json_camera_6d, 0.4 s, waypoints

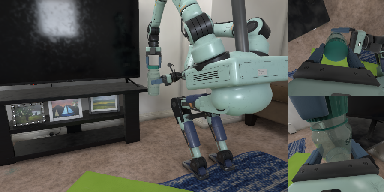R 59 -99 1236, -98 18 5, 1 -23 97, 85. L 64 -199 1213, 1 97 24, 98 4 -18, 71. Camera 670, -1 -97 -23
{"right": {"position": [0.059, -0.099, 1.236], "rotation": [-0.186, -0.956, -0.225, 0.007, -0.230, 0.973], "gripper": 0.085}, "left": {"position": [0.064, -0.199, 1.213], "rotation": [0.185, -0.236, 0.954, 0.983, 0.036, -0.182], "gripper": 0.071}}

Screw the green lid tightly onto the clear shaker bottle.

{"right": {"position": [0.059, -0.100, 1.236], "rotation": [-0.187, -0.956, -0.225, 0.006, -0.230, 0.973], "gripper": 0.075}, "left": {"position": [0.064, -0.193, 1.214], "rotation": [0.186, -0.236, 0.954, 0.983, 0.036, -0.183], "gripper": 0.061}}
